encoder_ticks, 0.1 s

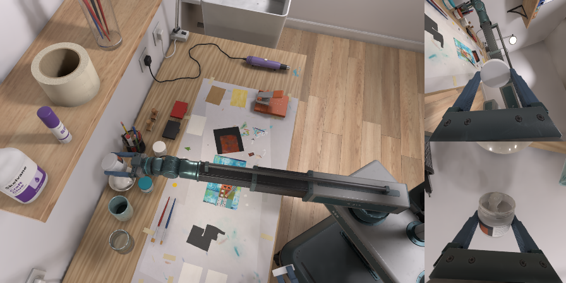R joints 38 169 169 2 -10 -2, 815 -772 174, 78 -60 -17, 62 79 1, 66. L joints -9 59 43 90 -96 165, 486 -140 216, -26 -97 0, -25 7 97, 65. Torso joints 487. Camera 741 -158 1252, -25 -41 -88, -87 50 1
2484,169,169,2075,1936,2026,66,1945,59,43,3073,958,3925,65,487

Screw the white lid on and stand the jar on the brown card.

2482,164,164,2060,1863,2040,56,1945,59,43,3073,958,3925,56,487
